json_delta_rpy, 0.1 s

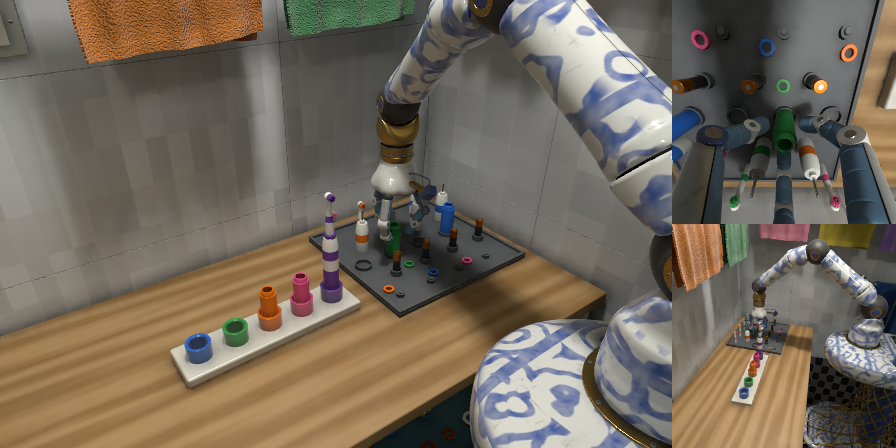R 589 -86 66, -1 0 -100, 52 85 -1, 39, tips 0 -27 146, 24 14 146, -24 14 146. Base. Camera -53 477 567, 72 -48 -50, -56 -83 -2

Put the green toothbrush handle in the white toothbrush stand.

{"arm": {"grip": 0.26, "thumb": {"thumb_x": 0.0, "thumb_y": 1.1, "thumb_z": 0.0}, "index": {"index_x": -1.6, "index_y": -1.1, "index_z": 0.0}, "middle": {"middle_x": 1.1, "middle_y": -1.1, "middle_z": 0.0}}}
